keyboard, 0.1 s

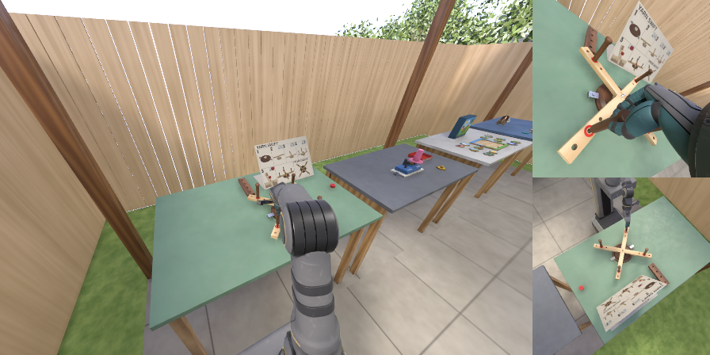R 56 571 597, 0 100 0, 18 0 98, 10, tips 13 27 104, 18 50 105, 4 50 105. Base. Camera 727, 0 55 84, 100 0 0

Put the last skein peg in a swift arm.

> f3 x10
